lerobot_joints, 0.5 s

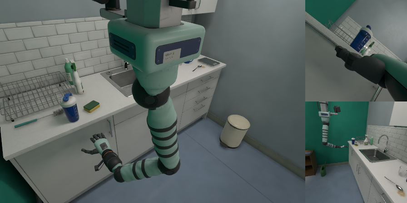R joints -48 -20 89 48 6 16, 385 100 816, 70 -1 -71, 71 -1 70, 20, tips 97 65 74, 25 99 126, 5 100 125, -16 100 121, -40 102 103. Torso joints 348. Base. Camera -318 267 1654, 61 -53 -59, -63 -78 5
{"j1.pos": -47.7, "j2.pos": -19.9, "j3.pos": 88.8, "j4.pos": 48.0, "j5.pos": 5.7, "j6.pos": 15.6, "grip.pos": 21, "thumb_x.pos": 96.6, "thumb_y.pos": 64.9, "thumb_z.pos": 73.7, "index_x.pos": 25.3, "index_y.pos": 99.4, "index_z.pos": 125.6, "middle_x.pos": 5.0, "middle_y.pos": 100.0, "middle_z.pos": 125.3, "ring_x.pos": -15.6, "ring_y.pos": 100.3, "ring_z.pos": 121.4, "little_x.pos": -39.7, "little_y.pos": 101.7, "little_z.pos": 103.4, "t1.pos": 347.6, "forward.pos": 0.0, "left.pos": 0.0, "turn_left.pos": 0.0}

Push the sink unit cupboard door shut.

{"done": true}
